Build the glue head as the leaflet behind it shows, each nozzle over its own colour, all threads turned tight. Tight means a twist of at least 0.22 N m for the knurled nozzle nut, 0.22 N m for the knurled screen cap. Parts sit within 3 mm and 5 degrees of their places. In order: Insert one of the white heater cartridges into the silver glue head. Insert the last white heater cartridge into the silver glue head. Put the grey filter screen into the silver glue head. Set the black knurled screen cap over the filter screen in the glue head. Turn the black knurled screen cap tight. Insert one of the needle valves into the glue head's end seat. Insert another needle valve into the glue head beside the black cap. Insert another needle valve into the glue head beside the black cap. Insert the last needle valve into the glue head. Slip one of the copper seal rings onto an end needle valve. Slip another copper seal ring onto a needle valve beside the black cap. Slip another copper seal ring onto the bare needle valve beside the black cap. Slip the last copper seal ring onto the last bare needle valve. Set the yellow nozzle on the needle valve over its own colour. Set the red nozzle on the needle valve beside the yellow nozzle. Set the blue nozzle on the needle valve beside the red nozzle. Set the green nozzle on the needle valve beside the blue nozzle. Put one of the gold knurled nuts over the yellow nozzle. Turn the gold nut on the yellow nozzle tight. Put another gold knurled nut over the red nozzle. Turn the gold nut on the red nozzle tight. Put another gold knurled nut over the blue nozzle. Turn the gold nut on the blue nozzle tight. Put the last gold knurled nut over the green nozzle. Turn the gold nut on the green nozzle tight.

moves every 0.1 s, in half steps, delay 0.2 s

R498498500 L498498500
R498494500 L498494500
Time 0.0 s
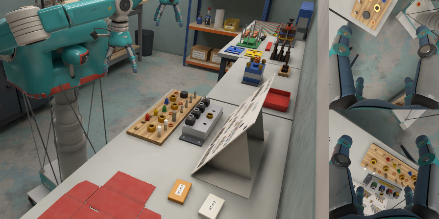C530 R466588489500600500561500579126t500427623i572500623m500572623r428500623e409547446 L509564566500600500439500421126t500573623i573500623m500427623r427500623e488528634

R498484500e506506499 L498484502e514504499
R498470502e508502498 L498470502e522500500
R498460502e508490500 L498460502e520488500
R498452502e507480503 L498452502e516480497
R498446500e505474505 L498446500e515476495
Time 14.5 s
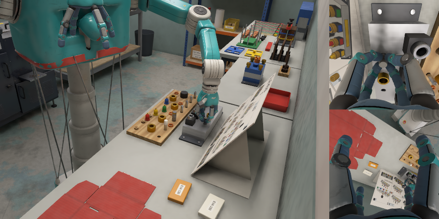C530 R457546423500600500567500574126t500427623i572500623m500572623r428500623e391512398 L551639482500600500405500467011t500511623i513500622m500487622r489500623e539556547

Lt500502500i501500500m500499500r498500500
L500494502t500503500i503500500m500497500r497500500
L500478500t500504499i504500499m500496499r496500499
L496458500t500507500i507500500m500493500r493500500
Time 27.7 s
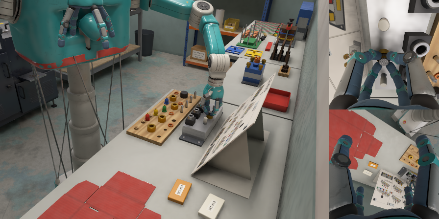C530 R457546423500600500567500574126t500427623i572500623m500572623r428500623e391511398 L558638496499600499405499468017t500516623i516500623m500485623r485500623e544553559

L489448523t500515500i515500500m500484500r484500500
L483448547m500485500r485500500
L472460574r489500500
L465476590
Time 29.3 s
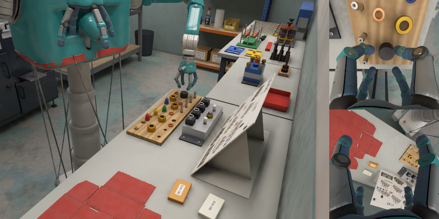C530 R457546423500600500567500574126t500427623i572500623m500572623r428500623e391511398 L535638554499600499405499468048t500531623i531500623m500469623r469500623e538537610

hold
hold
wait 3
L500498500
hold
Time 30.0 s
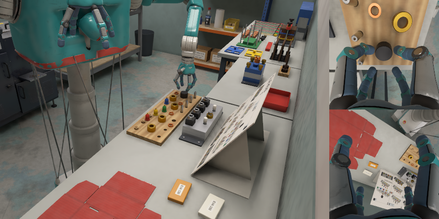C530 R457546423500600500567500574126t500427623i572500623m500572623r428500623e391511398 L534639555499600499405499468048t500531623i531500623m500469623r469500623e538537610

hold
L500514500
L500530502502500498500t500497500i496500500m500504500r504500500
L500536504t500496500m500505500r505500500
L500530502i496500500m500505500
L500516502t500496500i496500500m500505500r505500500
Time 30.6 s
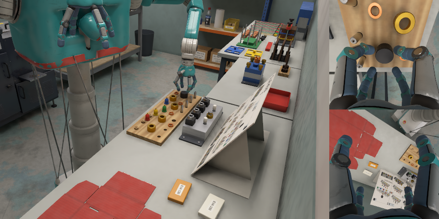C530 R457546423500600500567500574126t500427623i572500623m500572623r428500623e391511398 L535643555500600500405500468046t500529623i529500623m500470623r471500623e538541608

Lt500496500i496500500m500505500r505500500
Lt500496500i496500500m500505500r505500500
Lt500498500i495500500m500506500r502500500
Lt500498499i496500499m500505498r504500498
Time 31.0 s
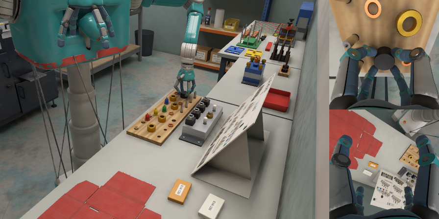C530 R457546423500600500567500574126t500427623i572500623m500572623r428500623e391511398 L535647555500600500405500468036t500525623i525500623m500475623r476500623e539543608

L498498500t500493497i489500496m500512495r512500495
L498496500500492500500t500488495i483500492m500518491r518500492
L498484500500454500500t500491496i487500494m500514494r514500494
L502470498500414500500e496488508
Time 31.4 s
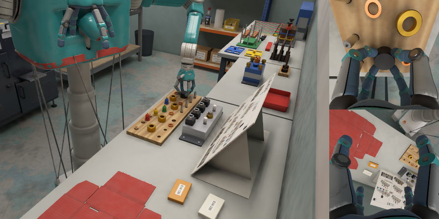C530 R457546423500600500567500574126t500427623i572500623m500572623r428500623e391511398 L535647555500600500406500467033t500524623i524500623m500477623r477500623e539543608

L505458488500396500500e498482506
L508448471498392500500t500490496i486500494m500515493r515500494e500486500
L516448455500390500500t500489495i484500492m500517492r517500492e507490488
L521454443500390502500t500487495i482500492m500519491r519500492
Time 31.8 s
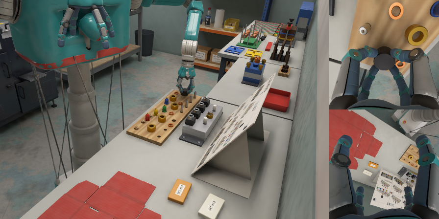C530 R457546423500600500567500574126t500427623i572500623m500572623r428500623e391511398 L536640553500600500442500419033t500524622i523500623m500478623r477500623e538540609

L526460432500390500500r519500491
L528468430500390500500
L528474426500390500500
L528478426500390500500
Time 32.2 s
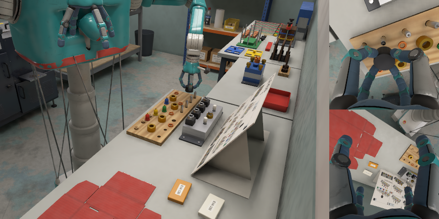C530 R457546423500600500567500574126t500427623i572500623m500572623r428500623e391511398 L541631540500600500519500402032t500523622i523500622m500478623r477500623e541542602

L528482424500390500500e517518437
L528484424500390500500
L528486426500392500500
L528490424498392498500
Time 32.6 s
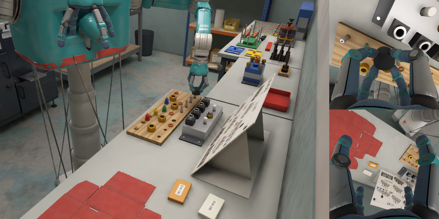C530 R457546423500600500567500574126t500427623i572500623m500572623r428500623e391512398 L547627524500600500585500447032t500523622i523500622m500478623r477500623e545546589

L528496424500390498500
L528498426500390500500
L526502430498390500500
L523508441498390500500
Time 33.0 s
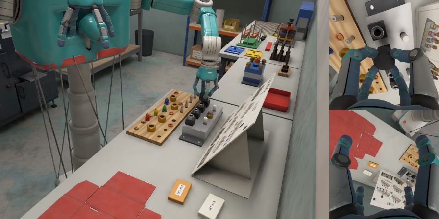C530 R457546423501600500567500574126t500427623i572500623m500572623r428500623e391512398 L553626507500600500597500525032t500523622i523500622m500478623r477500623e545552574

L516514459500390500500
L509516475500398500500
L503510490500436498500
L500500498500476498500
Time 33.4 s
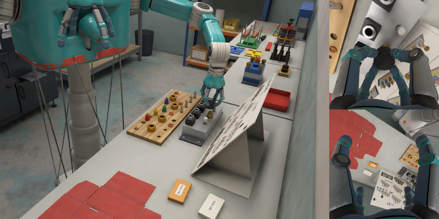C530 R457546423500600500567500574126t500427623i572500623m500572623r428500623e391512398 L557629497500600500557500582032t500523622i523500622m500478623r477500623e544556565

Li482501492r519501491
Li482501492r519501491
Li482501492r519501491
Li482501492r519501491
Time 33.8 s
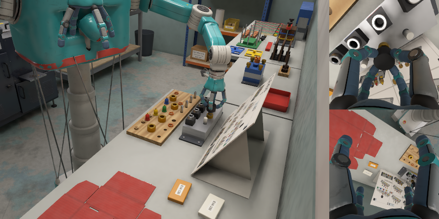C530 R457546423500600500567500574126t500427623i572500623m500572623r428500623e391512398 L558630495501600500531500595032t500523622i523500622m500478623r477500623e543557563

Li482501492r519501491
Li482501492r519501491
Li482501492r519501491
L498498502i482502492r519502491
Li482502492r519502491
L498496502i482502492r519502491
L498500502498500502500i482502492r519502491
L498506500t500487494i482502492r519502491
L498514500i482502492r519502491
L498518500i482502492r519502491
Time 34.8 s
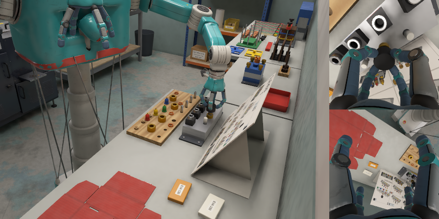C530 R457546423500600500567500574126t500427623i572500623m500572623r428500623e391512398 L558631495500600499531501595032t500523622i523500622m500478623r477500623e543558564

L498520502i482502492r519502491
L498518502i482502492r519502491
L498510500i482502492r519502491
L498502500i482502492r519502491
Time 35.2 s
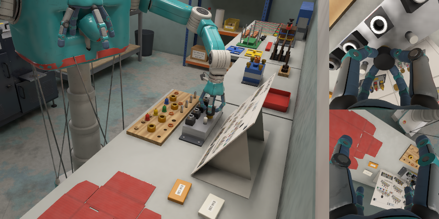C530 R457546423500600500567500574126t500427623i572500623m500572623r428500623e391512398 L558636495500600500532501595032t500523622i523500622m500478623r477500623e543560563

Li482502492m499519491r518502491
Li482502492m499519491r519502491
Li482502492m499519491r519502491
L498498502500526500500t500486493i480502490m499521489r521502490
L498498502500574500500t500485493i480502490m499521489r521502490
L498498502500608498500i479502490m499522489r521502490
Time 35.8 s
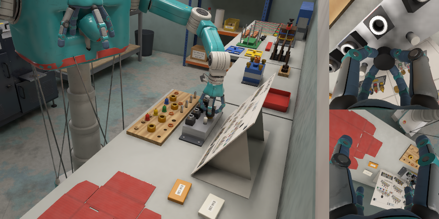C530 R457546423500600500567500574126t500427623i572500623m500572623r428500623e391512398 L558636495500600500533500594032t500523622i523500622m500478623r477500622e542560563

L498498502500620498500i480502490m499521489r521502489
L498498502500622500500i480502490m499521489r522502489e502486496
L498498502500622500500i480502490m499521489r521502489
L498498502500622498500i480502490m499521489r521502489
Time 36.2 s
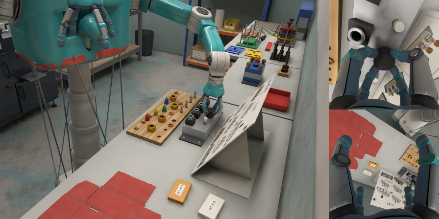C530 R457546423500600500567500574126t500427623i572500623m500572623r428500623e391512398 L558636495500600500584500554032t500523622i523500622m500478623r478500622e543559562

L498498502500622498500i480502490m499521489r521502489
L498498502500622500500i480502490m499521489r521502490
L498498502500622500500i480502490m499521489r521502490
L498498502500622500500i480502490m499521489r521502490
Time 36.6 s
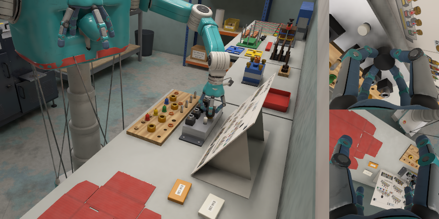C530 R457546423500600500567500574126t500427623i572500623m500572623r428500623e391512398 L558636495500600500590500457032t500523622i523500622m500478623r478500622e543557561

L498498502498622500500i480502490m499521489r521502490
L498498502498622500500i480503490m499521489r521503490
L498498502500622498500i480503490m499521489r521503490
L498498500500622498500i479503490m499521489r521503490
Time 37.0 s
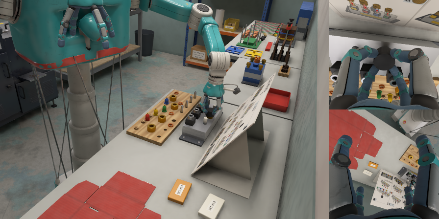C530 R457546423500600500567500574126t500427623i572500623m500572623r428500623e391512398 L558636496499600500523500403032t500523622i523500622m500478623r478500622e543556561

L500498500500622500500i479503490m499521489r521503490
L500498500500622500500i479503490m499521489r521503490
L498498500500622500500i480503490m499521489r521503490
L498498500500622498500i480503490m499521489r521503490
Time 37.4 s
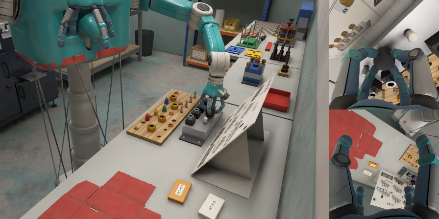C530 R457546423500600500567500574126t500427623i572500623m500572623r428500623e391512398 L558636496500600500448500415032t500523622i523500622m500478623r478500622e543555561

L498498500498622498500i480503490m499521489r521503490
L498498500498622500500i480503490m499522489r521503490
L498498500500622500500i480503490m499522489r521503490
L498498500500622498500t500492497i489502496m500511496r511502496
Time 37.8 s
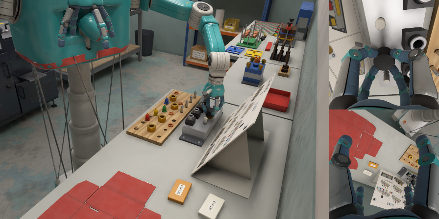C530 R457546423500600500567500574126t500427623i572500623m500572623r428500623e391512398 L558636495500600499400500499032t500523622i523500622m500478623r478500622e544554561

L498498500500622498500t500499500i499500500m500501500r501500500
L498498500500594500500t500502500i501500500m500499500r499500500
L498498500500546500500t500503500i502500500m500498500r498500500
hold
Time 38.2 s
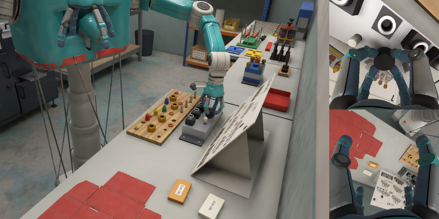C530 R457546423500600500567500574126t500427623i572500623m500572623r428500623e391512398 L558636495500600500429500570033t500524622i523500622m500477623r477500623e544553560

Lt500501500i501500500
L498498502500500500500t500499500
hold
L500496502500474500500
L500492502500426500500
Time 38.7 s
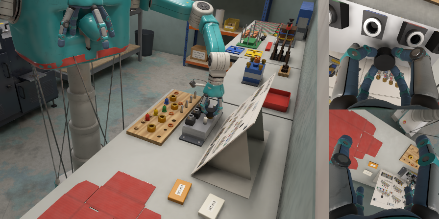C530 R457546423500600500567500574126t500427623i572500623m500572623r428500623e391512398 L558637495500600500445500583038t500526622i525500622m500475623r474500623e544553560

L500492502500390500500
L498494502500380500500e500498502
L498496502500380500500
L500496502500380500500
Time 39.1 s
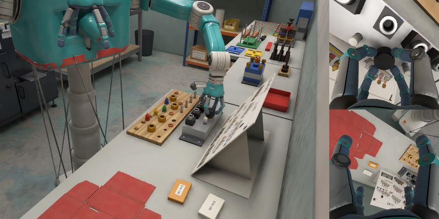C530 R457546423500600500567500574126t500427623i572500623m500572623r428500623e391512398 L558636495500600500413500550037t500525622i525500622m500475623r474500623e544553561

L500498502500378502500
L498498500500378500500
L498498500500378500500
L498498502500378500500
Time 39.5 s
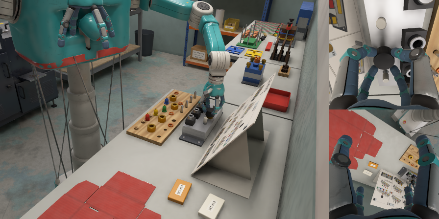C530 R457546423500600500567500574126t500427623i572500623m500572623r428500623e391511398 L558636496500600500407500464037t500525623i526500623m500475623r475500623e544554561

L498498502500378500500
L498498502500378500500m500499500r499500500
L500496500500378500500e500500498
L500496500500380500500
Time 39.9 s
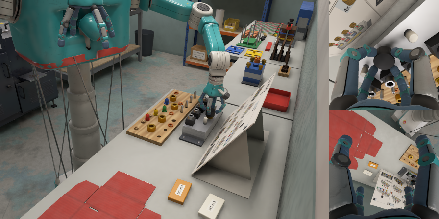C530 R457546423500600500567500574126t500427623i572500623m500572623r428500623e391511398 L558636496500600500470500404038t500525623i526500623m500475623r475500623e543555561

L498496500500378500500
L498498502500378500500m500499500
L500498502500380500500t500501500i501500500r499500500
L500498502500378500500m500499500
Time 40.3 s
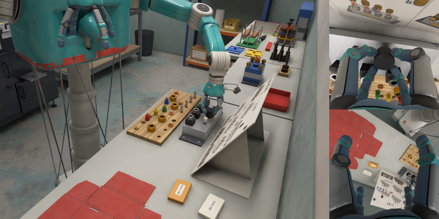C530 R457546423500600500567500574126t500427623i572500623m500572623r428500623e391511398 L558636495500600500556500417038t500525623i526500623m500474623r474500623e543556561

L498498502500378500500t500502500i502500500m500499500
L498498502500378500500r499500500
L498496500500378500500
L498496500500378500500t500501501
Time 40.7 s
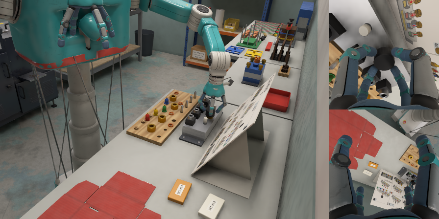C530 R457546423500600500567500574126t500427623i572500623m500572623r428500623e391511398 L558636496500600500600500503041t500527623i527500623m500473623r473500623e543558562

L498496502500380500500t500496501i496500501m500505500r505500500
L498496502498380500500
L500498502498406500500t500495500m500505500
L500498502500452500500t500496500i494500500m500501500r499500500
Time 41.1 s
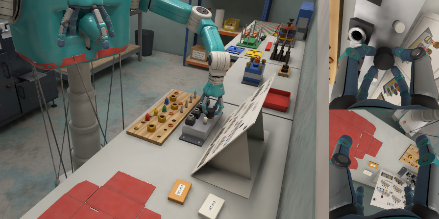C530 R457546423500600500567500574126t500427623i572500623m500572623r428500623e391511398 L558636496500600500560500580038t500526623i526500623m500474623r474500623e542560563

Lt500496498i495500498m500505498r504500498
Lt500491496i486500494m500515494r513500495
Lt500488494i483500491m500520491r518500492
L500496500500526500500t500489495i484500493m500519492r517500493
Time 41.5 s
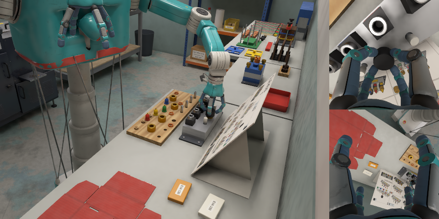C530 R457546423500600500567500574126t500427623i572500623m500572623r428500623e391511398 L558636496500600500532500595034t500523623i523500624m500475624r476500623e542560563

L500496500500574500500m500518492
L500496500500608500500
L498496500500620500500
L498496500500622498500
